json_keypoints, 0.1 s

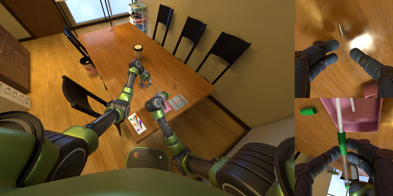R 554 -49 100, 66 7 -74, -40 88 -27, 5, tips 0 -12 145, 12 10 147, -12 9 146. L 684 78 44, 1 1 -100, 2 -100 -1, 17, tips 0 18 146, 12 -16 147, -12 -17 146. Base. Camera 104 6 741, 54 5 -84, 9 -100 0
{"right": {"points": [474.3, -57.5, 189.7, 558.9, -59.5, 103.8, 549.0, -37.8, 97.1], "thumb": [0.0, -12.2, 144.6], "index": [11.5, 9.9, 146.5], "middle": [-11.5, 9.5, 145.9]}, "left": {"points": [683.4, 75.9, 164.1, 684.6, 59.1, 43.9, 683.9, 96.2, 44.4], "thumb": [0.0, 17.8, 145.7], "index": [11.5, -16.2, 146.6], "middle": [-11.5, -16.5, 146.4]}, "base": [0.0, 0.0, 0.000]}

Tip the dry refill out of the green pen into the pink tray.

{"right": {"points": [490.4, -45.5, 205.7, 574.2, -45.3, 119.2, 566.1, -27.8, 113.8], "thumb": [0.0, 2.8, 137.6], "index": [11.5, -3.6, 140.4], "middle": [-11.5, -2.5, 140.8]}, "left": {"points": [683.2, 75.8, 164.1, 684.4, 58.7, 43.8, 683.6, 96.2, 44.4], "thumb": [0.0, 17.9, 145.8], "index": [11.5, -16.5, 146.8], "middle": [-11.5, -16.9, 146.5]}}
